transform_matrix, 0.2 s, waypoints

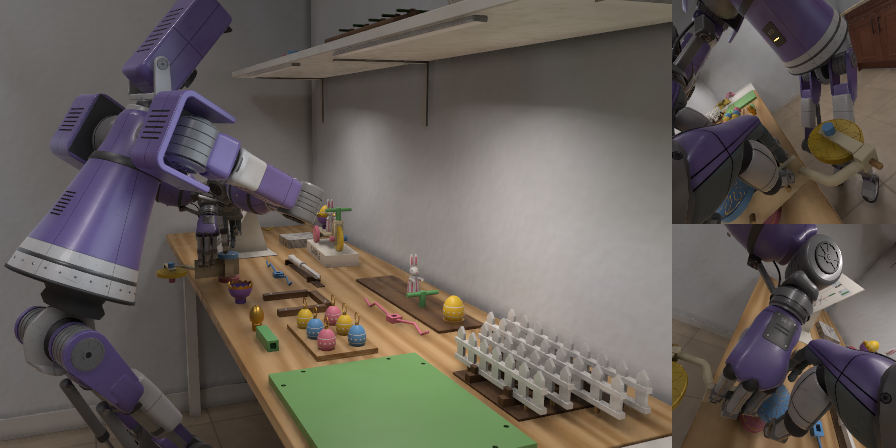R 402 153 104, 0 0 -100, 72 69 0, 65, tips 15 7 125, 24 87 126, 6 87 126, -10 40 66. L 343 193 60, -15 -10 -98, 55 82 -17, 2, tips 16 -40 124, 21 -58 127, 4 -54 125, -12 -52 121. Base. Camera -693 -1308 476, 72 68 -17, 69 -73 0
right matrix: -0.694 0.720 0.003 0.402 0.720 0.694 -0.004 0.153 -0.005 0.000 -1.000 0.104; gripper: 0.065; thumb: 0.015 0.007 0.125; index: 0.024 0.087 0.126; middle: 0.006 0.087 0.126; ring: -0.010 0.040 0.066
left matrix: -0.819 0.554 -0.151 0.343 0.570 0.815 -0.101 0.193 0.067 -0.169 -0.983 0.060; gripper: 0.002; thumb: 0.016 -0.040 0.124; index: 0.021 -0.058 0.127; middle: 0.004 -0.054 0.125; ring: -0.012 -0.052 0.121
base: 0.000 0.000 0.000

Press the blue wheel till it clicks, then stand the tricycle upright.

right matrix: -0.693 0.720 0.003 0.401 0.720 0.693 -0.004 0.152 -0.005 -0.001 -1.000 0.094; gripper: 0.064; thumb: 0.015 0.008 0.125; index: 0.024 0.086 0.126; ring: -0.010 0.041 0.066
left matrix: -0.818 0.554 -0.152 0.343 0.571 0.815 -0.101 0.193 0.068 -0.169 -0.983 0.060; gripper: 0.000; thumb: 0.015 -0.064 0.112; index: 0.020 -0.044 0.122; middle: 0.005 -0.048 0.121; ring: -0.012 -0.049 0.120
